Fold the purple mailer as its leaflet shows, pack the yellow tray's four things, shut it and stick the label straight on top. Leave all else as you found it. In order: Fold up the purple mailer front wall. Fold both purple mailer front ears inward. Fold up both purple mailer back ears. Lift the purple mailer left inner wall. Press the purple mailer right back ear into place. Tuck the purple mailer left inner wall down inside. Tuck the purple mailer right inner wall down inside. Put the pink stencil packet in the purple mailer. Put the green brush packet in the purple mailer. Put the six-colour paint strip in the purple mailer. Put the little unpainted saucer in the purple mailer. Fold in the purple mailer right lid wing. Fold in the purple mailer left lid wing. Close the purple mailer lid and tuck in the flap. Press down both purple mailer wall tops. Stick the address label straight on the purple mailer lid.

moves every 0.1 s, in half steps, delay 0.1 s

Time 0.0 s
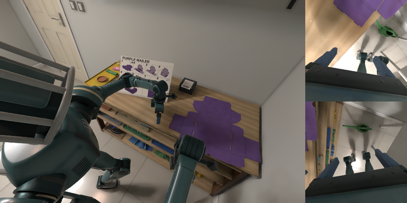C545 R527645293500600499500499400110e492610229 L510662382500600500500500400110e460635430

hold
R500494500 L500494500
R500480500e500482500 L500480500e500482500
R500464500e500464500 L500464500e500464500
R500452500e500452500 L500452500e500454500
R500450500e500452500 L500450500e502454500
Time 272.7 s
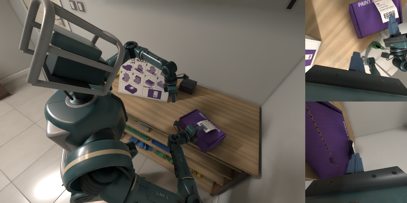C545 R574666362585514551512401508000e531638262 L536645394524596488496489401000e469593452

R498508498 L619526481497536471500
R496510499 L619526481495538469500
R496510499 L617528478496540465500e542542464
R496510499 L614532472496544463500e544546456
R498508498 L604538460496542465500
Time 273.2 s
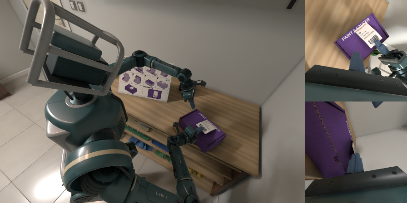C545 R573668362585514552512401508000e531639262 L567652389541587474462491408000e481603442

R498510498 L589544452497538469500
R498508498 L562542453497524479500
R498510498 L539536460500510490500
R498510500 L524532467
R498510500 L519528469
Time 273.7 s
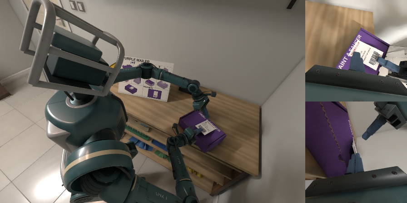C545 R573670361585514551512401508000e530641261 L587663379550577460438499422000e490616429

R498510500 L519530471
R498510500 L517526472
L511516482
hold
L500500500
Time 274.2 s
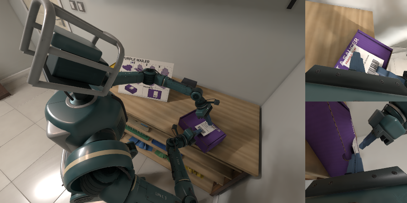C545 R573673361585514552512401508000e530642262 L591669372550577460438500422000e494619421

hold
L500502500
L502504500500502500500
L502508500
L502512502
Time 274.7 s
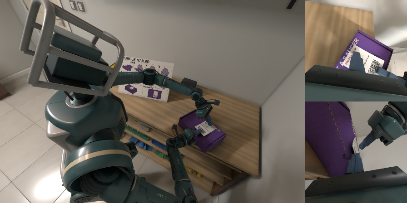C545 R573673361585514551512401508000e530642262 L591670372550577460438500422000e494620420

L504512503
L504512503498500500500
L502512502
R500500500 L500500500500500500500
hold
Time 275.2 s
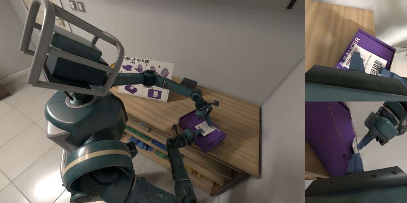C545 R573673361585514551512401508000e530642262 L592672372550576459437500422000e494621419

L500498500
hold
hold
hold
R500500500500500500513 L502504502
L503506505
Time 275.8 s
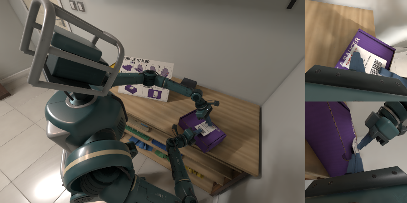C545 R573673361585514552512401508000e530642261 L592672372550577460437500422000e494621420

R498502500
R494506497 L502506502500498500500
R492504497 L502506502
R489502494502500500500
R476500486
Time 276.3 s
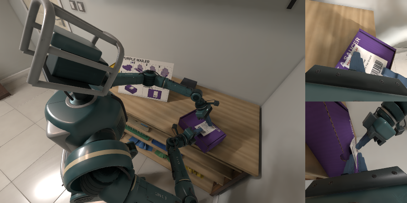C545 R573671361585514551511401508013e530641261 L592672373551576460438500422000e494621420

R465500478
R459494475
R465482478 L500504500
R469474481 L491494494
R471472481 L478484486
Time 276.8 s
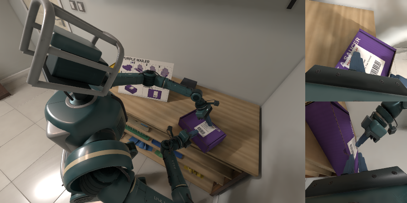C545 R565670357585513552511401507013e528642256 L592672373551576460438500422000e494622420

R469470481e501486484 L461482477
R471470479500500500512 L454492472
R486472473 L469506481
R500474464500500500518 L489514492
R507476459 L498518500
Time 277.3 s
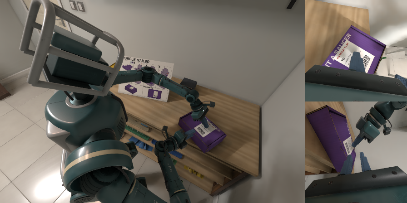C545 R557662351584514552512401507025e527639251 L584670368551576460438500422000e491619426

R507476459500500500516 L500516500
R507476459
R508478461 L498504498
R506486475 L489494494
L476484486
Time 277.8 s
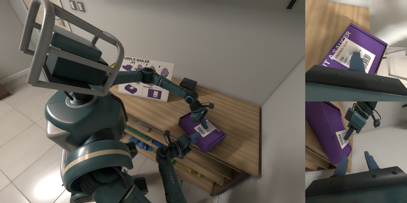C545 R559656340584514552512401507050e524632239 L584672368551576460438500422000e491621426

L463482478
L456494473e491482521
L471506481e494492511
L489514492
L498516500
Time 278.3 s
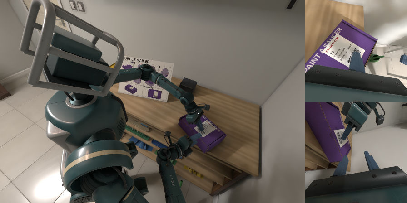C545 R559655339585514552512401507050e523631238 L576670363551576460438500422000e489618430

L500516500
L500510500
hold
hold
L490470511500500500510
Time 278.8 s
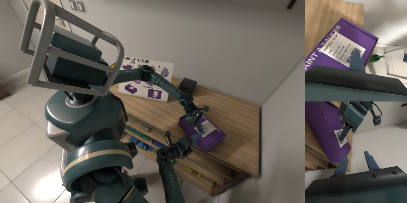C545 R559655339585514552512401507050e523631238 L575673363551576460438500422000e489619430

L476434522500500500513
L459420538500500500500
L442436545500500502515e453460563
L433450552
L429452553500500500516
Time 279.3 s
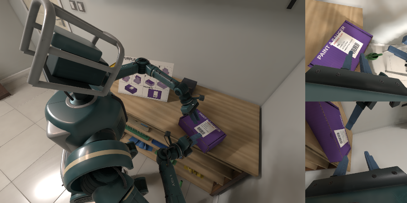C545 R559655339584514552512401507050e523631238 L566658371551576460438500421026e483612440

L427454551
L427454551500502502516
L427454551
L433456548
L456472531
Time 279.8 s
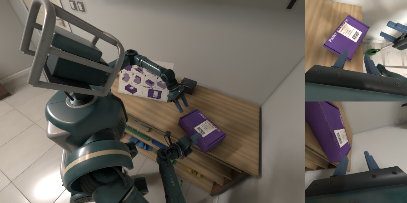C545 R559655339584514552512401507050e523631238 L547646384551576460438500422051e465607455

Le484490510
hold
hold
hold
hold
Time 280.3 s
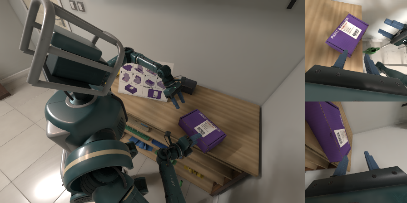C545 R559655339585514552512401507050e523631238 L543643387550576460437500422051e459604458

hold
hold
hold
hold
hold
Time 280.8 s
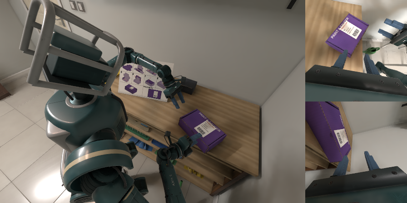C545 R559655339585514552512401507050e523631238 L543643387550577460437500422051e459604458

done
